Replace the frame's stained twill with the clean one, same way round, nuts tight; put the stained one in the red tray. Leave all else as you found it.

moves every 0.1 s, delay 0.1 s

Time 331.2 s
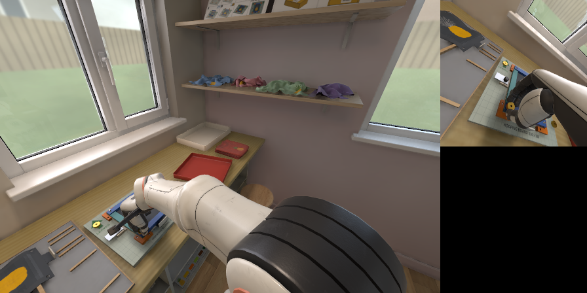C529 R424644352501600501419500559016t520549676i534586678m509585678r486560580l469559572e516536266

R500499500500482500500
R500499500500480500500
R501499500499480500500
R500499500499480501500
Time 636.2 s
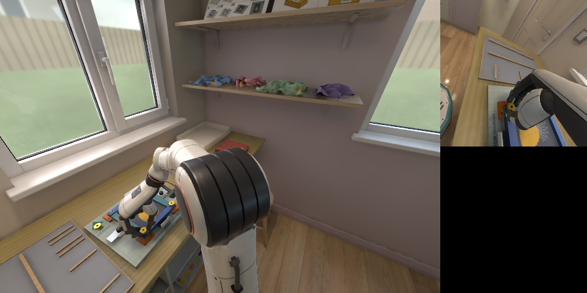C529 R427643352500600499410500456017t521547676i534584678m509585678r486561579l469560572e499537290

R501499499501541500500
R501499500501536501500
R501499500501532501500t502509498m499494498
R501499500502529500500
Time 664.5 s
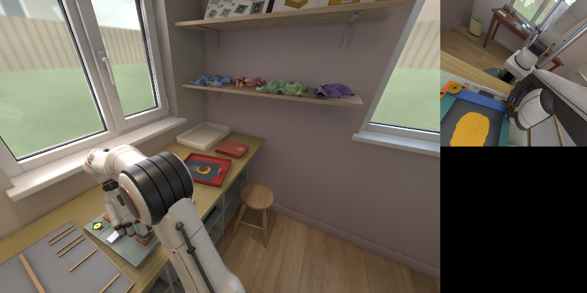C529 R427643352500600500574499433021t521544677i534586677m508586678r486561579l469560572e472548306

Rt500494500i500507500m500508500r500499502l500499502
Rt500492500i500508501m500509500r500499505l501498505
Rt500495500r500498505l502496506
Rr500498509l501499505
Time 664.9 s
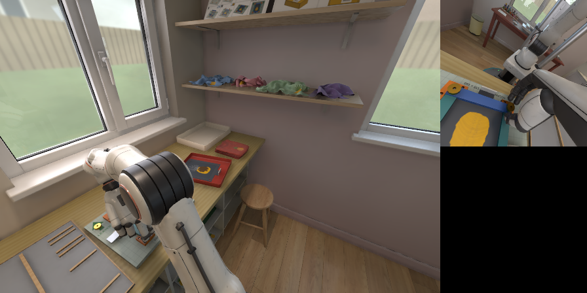C529 R427643352500600500574499433035t521537677i534593678m508594678r486560583l469558575e472548306

Ri500502500m501501500r500500506l500500505
Rt501501500i500501500r500501505l500500504
R501499500500498500500r500500503
R501499500500493500500r500498504l500500502
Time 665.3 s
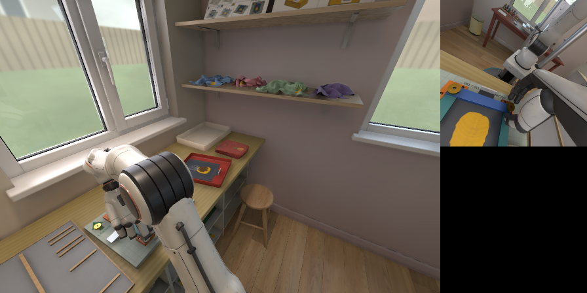C529 R427643352500600499575499434037t521537676i534595678m509596678r486559591l469556582e472548306

R501499500500485500500r500499502l501500502
R501499499500469500500r500499502
R501499499500455500500l501499501
R500499499501449500500l500499501
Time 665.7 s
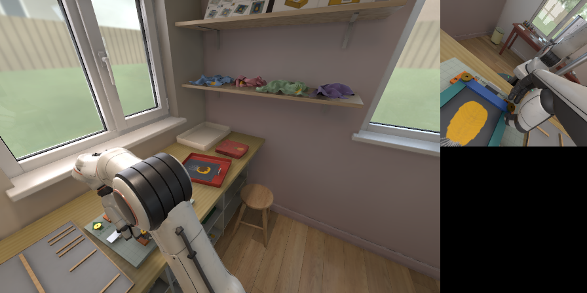C529 R427643352500600499593500464037t521538676i534595678m509596678r486557594l470556584e472547303

R500499500501448500500
R500498500500448500500
R501498499500448500500
R501498499501447500500
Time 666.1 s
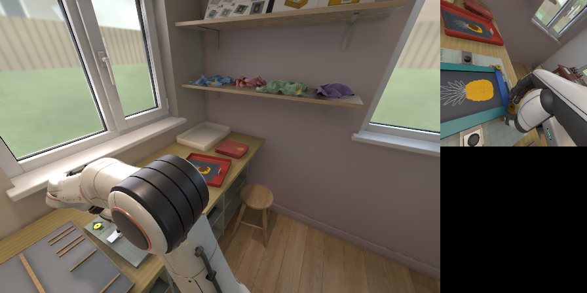C529 R427643352501600499587500550037t521538676i534595678m509596678r486557594l469555584e484539288

R501498499501448501500
R501498499501449501500
R501499499501449501500
R501499499500449501500
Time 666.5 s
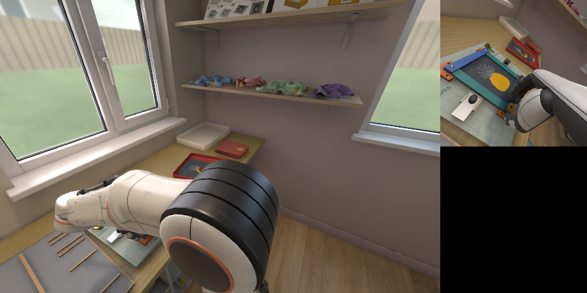C529 R426643352501600500534500594037t521538676i534595678m509596678r486557594l469555584e500536280

R501499499500452502500
R501498500501463502500
R502498500501474502500
R501499500500479501500
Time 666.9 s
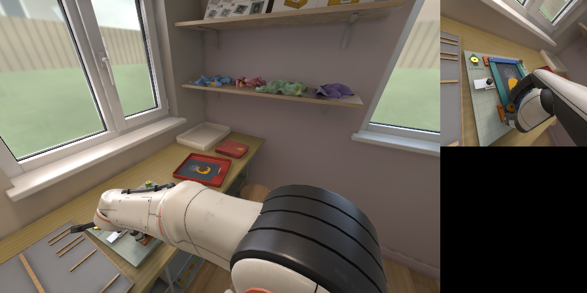C529 R426643352501600500471500596037t521538676i534595678m509596678r486557594l469555584e517536270

R501499501500480501500
R501499501500481502500
R501498501500483502500
R501498501500484501500
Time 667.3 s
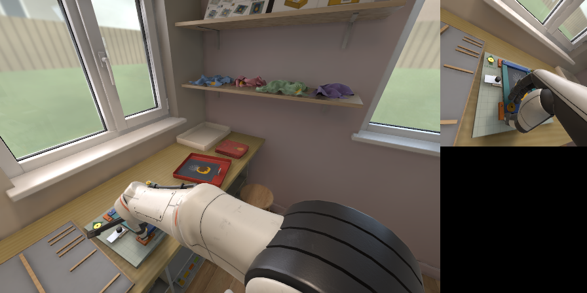C529 R426643351501600500441500581037t521538676i534595678m509596678r486557594l469555584e519537265

R501500501500485501500
R501500501500485501500
R501500501499485500500
R501499501499485500500
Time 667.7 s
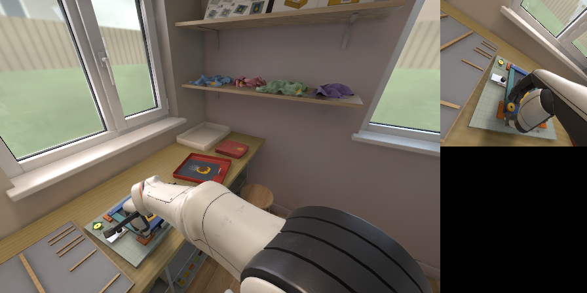C529 R426643352501600501425500567037t521538676i534595678m509596678r486557594l469555584e518537264

R501499501500484501500
R501500500500482501500
R501500500499480500500
R500500501499480500500
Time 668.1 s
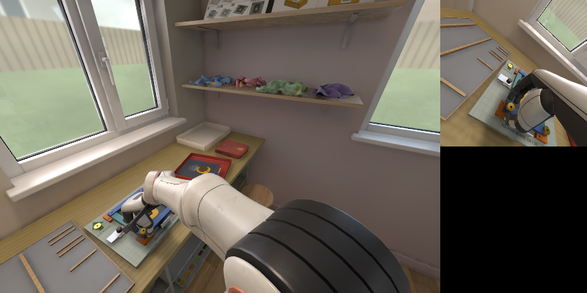C529 R427643352500600501409500541037t521538676i534595678m509596678r486557594l469555584e514536267

R500500501499480501500
R501500500499478501500
R501500500500472500500
R501500500500466500500
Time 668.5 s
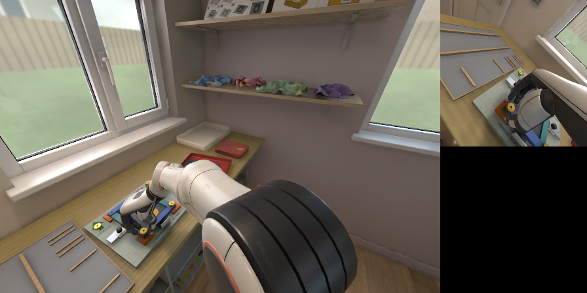C529 R426643352499600501400499507037t521538676i534595678m509596678r486557594l469555584e508535274

R500501500499461499500
R501501501499456499500
R501501501498451499500
R501501500498449499500
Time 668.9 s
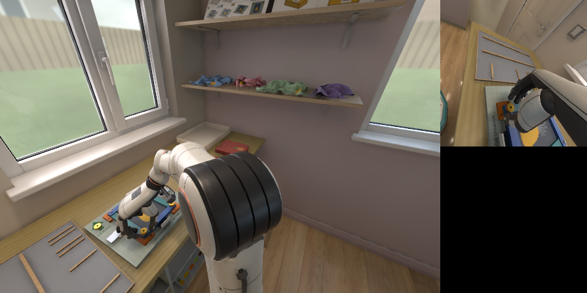C529 R426643352499600502412500452037t521538676i534595678m509596678r486557594l469555584e501536287

R501501500499455499500
R501501500499474498500
hold
hold
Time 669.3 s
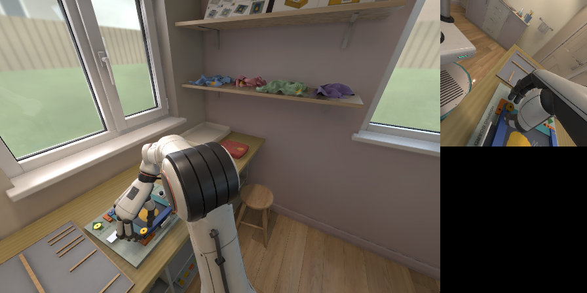C529 R426643352499600501448500415037t521538676i534595678m509596678r486557594l469555584e492541301

hold
Rt500503500i500496500m500496500
R501500500t500509500i500490500m500490500
Rt500511500i500488500m500487500
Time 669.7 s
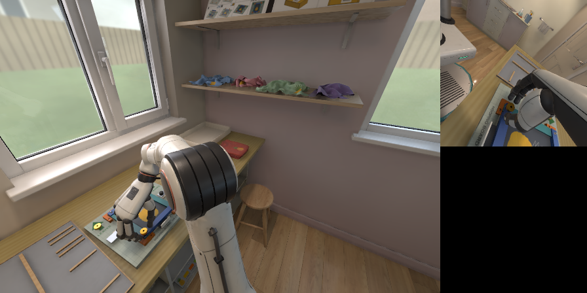C529 R426643352500600500447500415029t522541677i534591678m509592678r486557594l469555584e491541302

Rt500501500i500499500m500499500l501500500
Rt500504499i499499499m499499499r500500498l501500499
R501500499500504500500t501511496i499496498m499497497r500500496l501501496
R501500499500522500500t502520494i499490497m499490496r500500496
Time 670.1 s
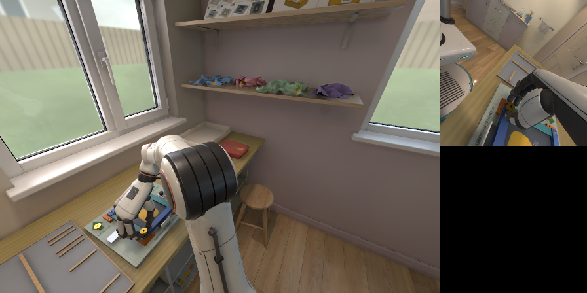C529 R426644352500600500447500415021t521545676i533587678m509587678r486557593l470555584e491541302

R501499499500542501500t502518495r500500496l501501496
R501498498500551501500m500494498r500500496l501501497
R501498498501551501500i498492498r500500496l501501497
R500498499501546501500r500501496l500501497
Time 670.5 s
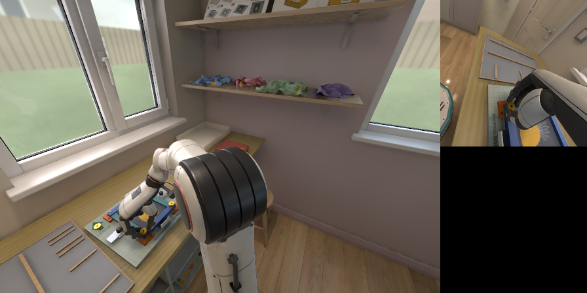C529 R426644352501600499408500461016t520547676i534585677m508584676r486557588l470557578e499537291

R500498499502540501500r500501496l500501497
R500498499502536501500
R500498498502530501500t503516495r500501496l500501497
R500498499502522500500
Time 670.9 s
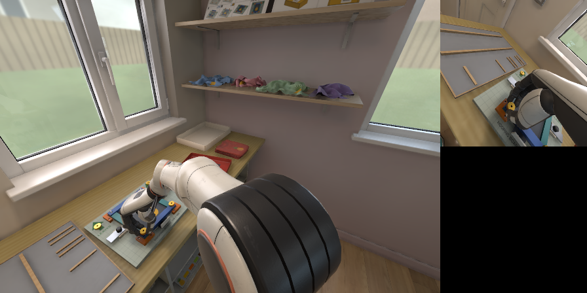C529 R426644352500600499402500519016t520548676i534585678m508584677r486558584l470558575e508535274

R500498499501519500500
R500498499501519500500i498491497r499502498l500501499
R500498499501519500500
R500498499501518500500
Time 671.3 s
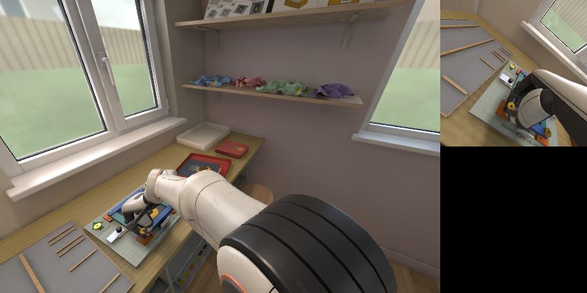C529 R427644352500600499414501551016t521548676i533585678m508584677r486560580l469560573e515536266

R500498499501517500500t504516495r500502499
R499498499501516500500
R499498499501515500500
R499498500501515500500
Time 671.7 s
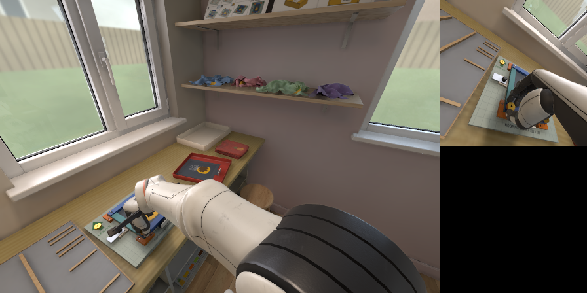C529 R427644352500600500429500570016t521548676i533585678m508584677r486561579l469560572e518537264

R500498500500516500500
R500498499500516500500
R499498499501516499500
R499499499501519499500
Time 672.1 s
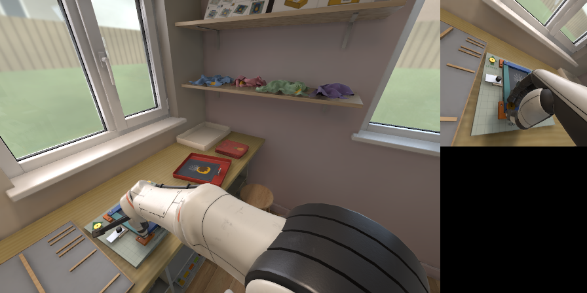C529 R427644352500600500446500584016t521548676i533586678m508584677r486561579l469560572e519537265

R499499500500522500500
R499498500500523500500
R499498500501523499500
R499499500501530499500
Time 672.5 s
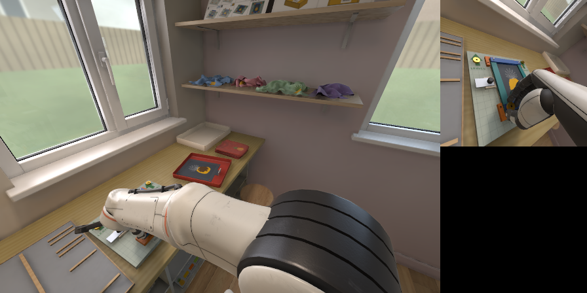C529 R427644352500600500476500597016t521548676i533586678m508584677r486561579l469560572e518536268

R499499500500541499500
R499498501500548499500
R499499501500552499500
R500499501500553499500
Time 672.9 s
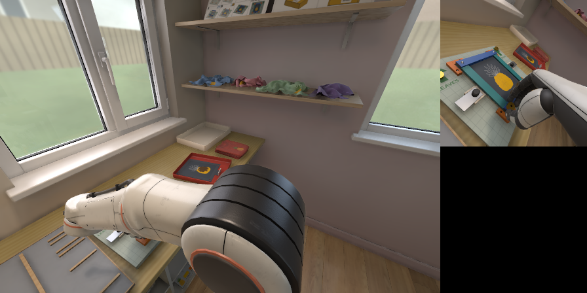C529 R427643352499600501548500588016t522548676i533586678m508584677r486561579l469560572e500536280

R500500500499553499500
R500499500499554499500
R500500500499554499500
R501499501499554499500
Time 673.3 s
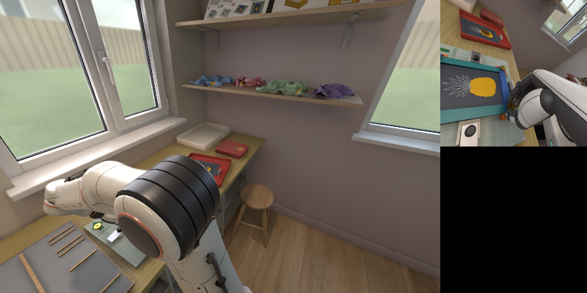C529 R427643352500600501594500535016t522548676i533586678m508584677r486561579l469560572e484539288

R501499500499553500500
R501499500499554500500
R502499500499554500500
R502499500499542500500
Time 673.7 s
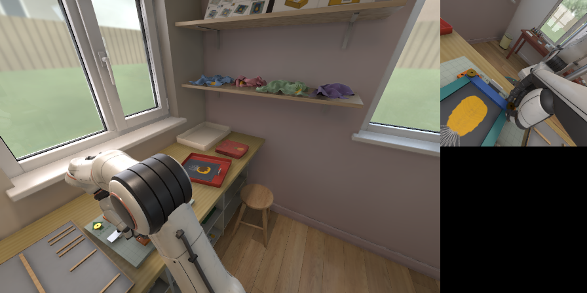C529 R426644352501600501585500447016t522548676i533586678m508584677r486561579l469560572e472548304

R502498500499520501500
hold
hold
Rt501512497i499492498m500497499
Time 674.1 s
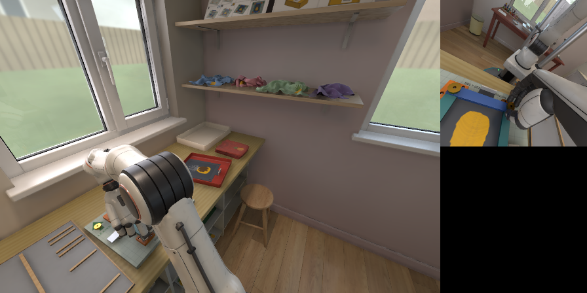C529 R426644352500600500575500433016t522548676i533586678m508584677r486561579l469560572e472548306

Rt500504499i500497499m500499500
Rt500499500i500501500m500501500
R501499499t500499500i500502500m500501500
Rt500499500i499502500m500502500
Rt500498500i500503500m500503500
Rt500495500i500506500m500507500r500499502l500499502
Rt500492500i500507500m500508500r500500505l499500504
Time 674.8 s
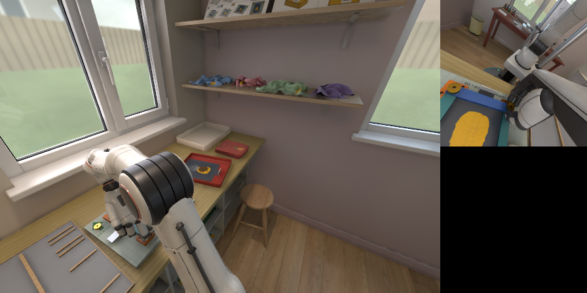C529 R426644352500600500575500433023t522544676i533589678m509587677r486561580l469560572e472548306

Rt500494500m500507501r500498505l500498505
Rr500495506l502497508
Rr500496506l502496505
Rr500498505l501499503
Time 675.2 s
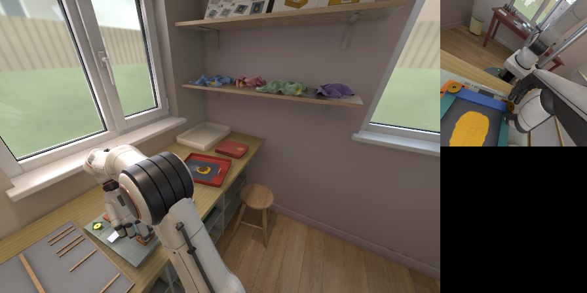C529 R426644352500600500575500433036t521537676i533595678m509595678r486558585l469557578e472548306

R501499500500499500500r500500503l500500503
R501498500500494500500r500500503
R501498499500486500500
R501498499500471500500r500501502l501499501
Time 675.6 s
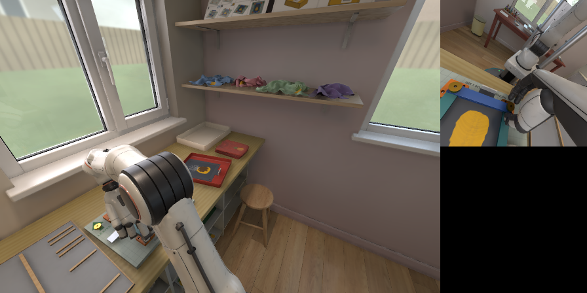C529 R426643352500600500577500436037t521537676i533595678m509595678r486556591l469556583e472548306

R501499499500456500500r500501502
R501499499500449500500
R501499500501448500500
R500498500501447500500
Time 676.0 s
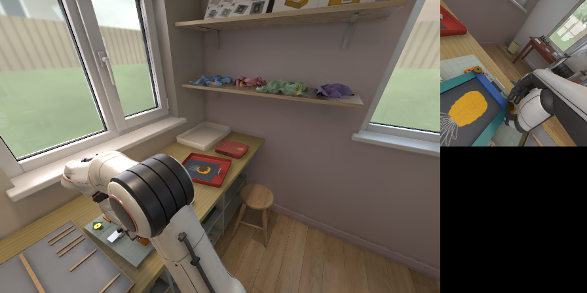C529 R427643352500600499600500501037t521537676i533595678m509595678r486557594l470555584e477543294

R500498499501448500500
R501498499501448500500
R501499499501448500500
R501498500501448501500
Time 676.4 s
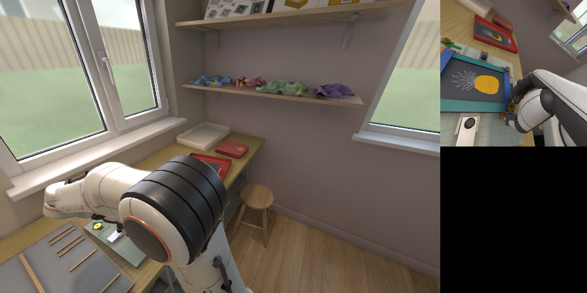C529 R426643352501600499576500565037t521537676i533595678m509595678r486557594l470555584e489538285

R501498499500448501500
R502499499500449501500
R501499499501452502500
R501498499501462502500
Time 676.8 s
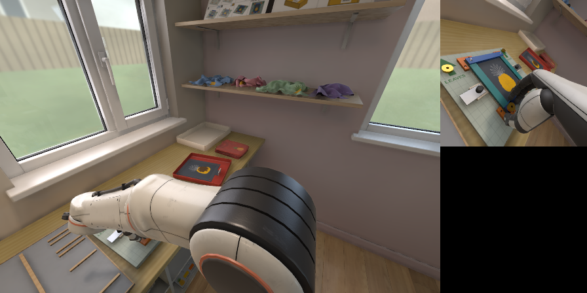C529 R426644352502600499498501600037t521537676i533595678m509595678r486557594l470555584e514536272

R501498500500473502500
R501499501500479502500
R501499501500481502500
R501499500500481501500
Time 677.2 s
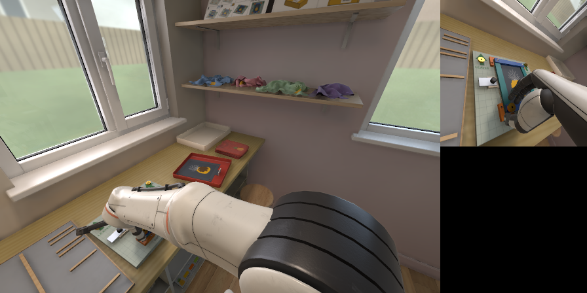C529 R426643351501600500457501590037t521537676i533595678m509595678r486557594l470555584e519537266

R501498501500482501500
R501498502500484501500
R501499502500485501500
R501500501500485501500
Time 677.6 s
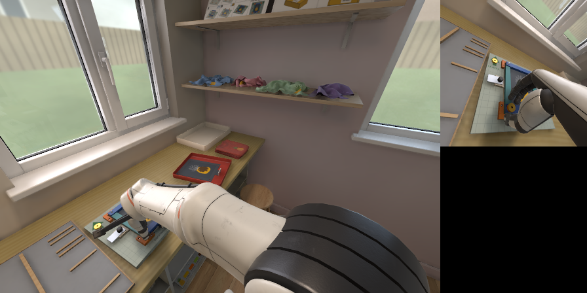C529 R426643352501600500434500575037t521537676i533595678m509595678r486557594l470555584e519537264

R501500501500485501500
R501499501500485501500
R501499500499484500500
R501500500499482500500
